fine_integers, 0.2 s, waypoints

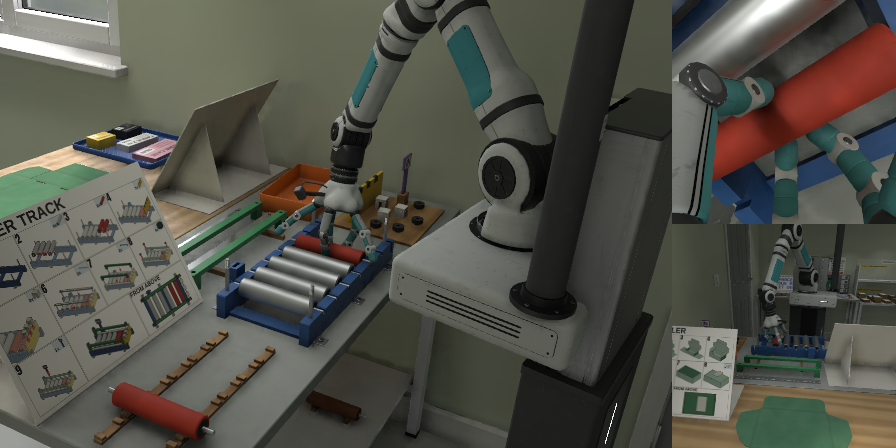R 489 -102 55, -3 22 -97, 18 -96 -22, 35, tips 0 -25 146, 112 -36 129, 13 22 146, -13 22 146, -111 -36 129. Base. Camera -289 1046 756, 51 -75 -42, -81 -58 7
48901,-10210,5503,-29038,-2665,187,3457,0,-2491,14568,11183,-3614,12908,1269,2193,14553,-1346,2178,14569,-11132,-3601,12944,0,0,0

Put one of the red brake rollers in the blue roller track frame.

48896,-10188,5118,-29041,-2658,175,1994,0,543,12530,11194,-3609,12872,-42,-131,13019,-102,-191,13081,-11135,-3606,12920,4,-1,0
